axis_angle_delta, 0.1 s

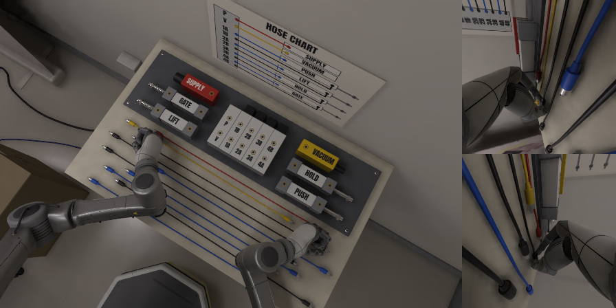R 645 -345 14, 4 -78 -62, 100 1 5, 5, tips 16 36 134, 17 66 135, 7 47 80, -11 43 72. L 639 300 13, 2 78 -63, -100 0 -4, 5, tips 16 -35 134, 17 -66 135, 7 -47 80, -10 -43 71. Base. Camera 529 -104 1087, 20 12 -97, 51 -86 0

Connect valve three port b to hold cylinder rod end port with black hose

right position: -0.1 0.0 -0.2; rotation: 1.00 -0.07 -0.07 0.3; gripper: 0.0; thumb: 0.1 0.5 0.0; index: 0.0 -0.4 0.0; middle: 0.0 0.0 0.0; ring: 0.0 0.0 0.0
left position: 0.0 0.1 -0.2; rotation: -0.97 -0.21 -0.15 0.3; gripper: 0.1; thumb: 0.1 -0.4 0.0; index: 0.1 0.4 0.0; middle: 0.0 0.0 0.0; ring: 0.0 0.0 0.1
